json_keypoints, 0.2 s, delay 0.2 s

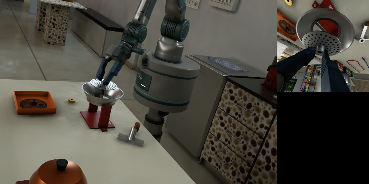R 533 278 187, 54 30 -78, -48 88 0, 22. Camera 1035 1236 580, -54 -77 -35, -84 49 22
{"arm": {"points": [467.2, 242.1, 281.4, 542.8, 259.3, 187.4, 522.4, 296.3, 187.3]}}

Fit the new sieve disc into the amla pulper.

{"arm": {"points": [467.4, 242.4, 236.5, 537.7, 269.2, 142.4, 528.0, 286.8, 142.3]}}
